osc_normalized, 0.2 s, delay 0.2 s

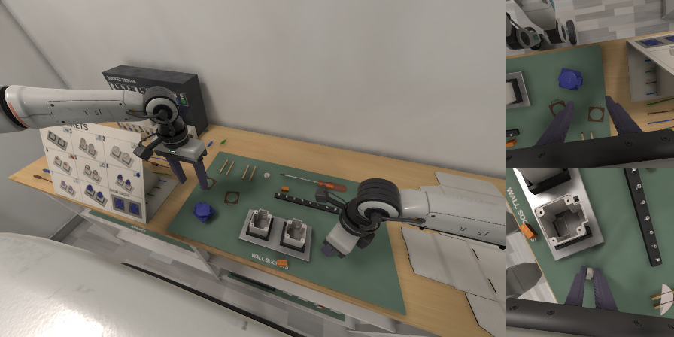R 369 -136 26, 0 0 -100, 87 -49 0, 17. L 406 310 115, 0 0 -100, -1 100 0, 68. Base. Camera 145 25 544, 64 21 -74, 31 -95 0

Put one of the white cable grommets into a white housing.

[0.000, 0.000, 0.000, 0.000, 0.000, 0.000, 0.85, 0.000, 0.000, 0.000, 0.000, 0.000, 0.000, -0.06, 0.000, 0.000, 0.000]
